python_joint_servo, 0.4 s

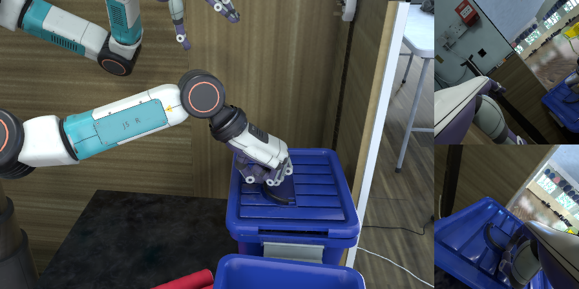R joints 65 19 -40 59 33 -67 22, 753 -171 167, 4 3 -100, 100 3 5, 0, tips 18 40 104, 20 54 103, 7 32 70, -8 28 65, -17 31 56. L joints 62 12 -36 111 5 -97 38, 620 40 394, 49 -1 -87, -87 0 -49, 93, tips 15 10 122, 21 -103 119, 4 -105 123, -13 -106 119, -28 -102 98. Torso joints 384. Camera 746 -799 606, -11 86 -49, 99 13 0
right.servo_j([1.141, 0.336, -0.704, 1.037, 0.580, -1.172, 0.376])
right.gripper.move(0.000)
right.move_thumb(0.018, 0.040, 0.104)
right.move_index(0.020, 0.054, 0.103)
right.move_middle(0.007, 0.032, 0.070)
right.move_ring(-0.008, 0.028, 0.065)
right.move_little(-0.017, 0.031, 0.056)
left.servo_j([1.088, 0.209, -0.624, 1.937, 0.091, -1.695, 0.662])
left.gripper.move(0.093)
left.move_thumb(0.015, 0.010, 0.122)
left.move_index(0.021, -0.103, 0.119)
left.move_middle(0.004, -0.105, 0.123)
left.move_ring(-0.013, -0.106, 0.119)
left.move_little(-0.028, -0.102, 0.098)
torso.move(0.384)

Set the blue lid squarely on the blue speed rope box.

right.servo_j([1.148, 0.322, -0.694, 0.967, 0.606, -1.142, 0.339])
right.move_thumb(0.020, 0.058, 0.089)
right.move_index(0.023, 0.037, 0.089)
right.move_middle(0.007, 0.032, 0.071)
right.move_ring(-0.008, 0.029, 0.063)
right.move_little(-0.016, 0.031, 0.058)
